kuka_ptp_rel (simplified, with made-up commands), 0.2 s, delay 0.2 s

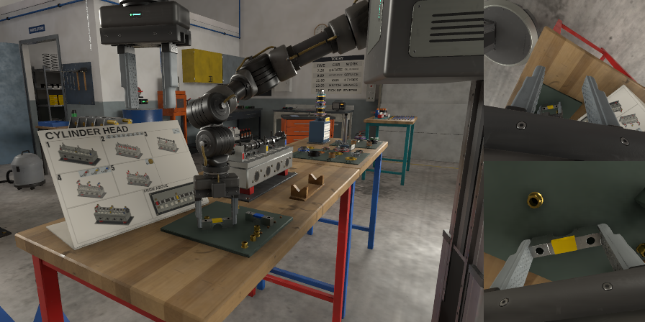R joints 68 3 -106 73 -67 -16 40, 475 -42 19, 0 0 -100, -86 -50 0, 80. L joints 119 41 -117 124 -72 14 -97, 447 281 335, 0 1 -100, 100 5 0, 48. Torso joints 933. Base. Camera 196 679 343, 27 -94 -21, -96 -28 0

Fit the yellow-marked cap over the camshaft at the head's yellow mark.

R: PTP_REL {A1 1.95, A2 1.35, A3 1.60, A4 4.10, A5 -2.80, A6 0.19, A7 3.97}
R: GRIP(69.6)
L: PTP_REL {A1 -0.01, A2 -0.01, A3 0.01, A4 0.08, A5 0.01, A6 -0.04, A7 0.08}
